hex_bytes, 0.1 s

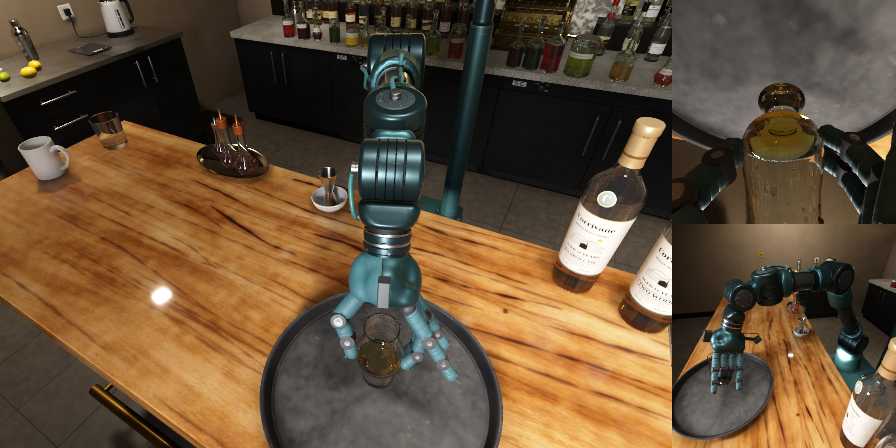R 38 488 298, -6 91 -42, 99 0 -14, 57, tips 0 -40 144, 35 89 140, 12 34 147, -12 34 147, -35 89 140. Camera 1635, -3 65 76, 100 5 0

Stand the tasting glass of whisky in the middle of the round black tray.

81F7FD849800800800AA9800800800800800800800800800800800800800800800
